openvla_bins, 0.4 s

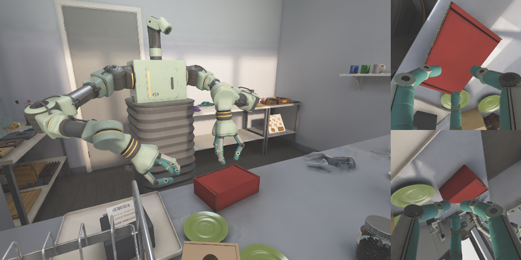R -76 147 646, 70 55 45, 41 -83 39, 20, tips 0 -19 145, 15 8 145, -16 9 145. L 119 106 742, 9 98 18, 100 -9 2, 56, tips 0 36 146, 32 -18 147, -31 -18 147. Base. Camera 1238, -2 -96 -27

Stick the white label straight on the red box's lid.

101 123 123 54 115 111 46 128 126 129 131 130 130 125 129 130 128 125 126 131 127 130 101 128 128 128 128 128 128 128 128 128 128 128 128
